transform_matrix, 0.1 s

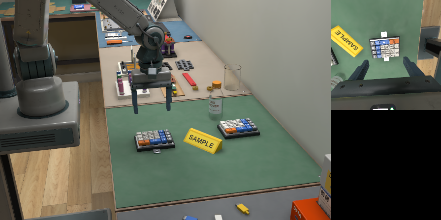R 399 -154 121, 0 0 -100, -100 1 0, 89. Base. Camera 249 -1245 652, 15 88 -44, 98 -18 -2
matrix: -0.008 -1.000 -0.001 0.399 -1.000 0.008 -0.001 -0.154 0.001 0.001 -1.000 0.121; gripper: 0.089
base: 0.000 0.000 0.000

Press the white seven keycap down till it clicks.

matrix: -0.009 -1.000 -0.001 0.396 -1.000 0.009 0.000 -0.159 0.000 0.001 -1.000 0.126; gripper: 0.095
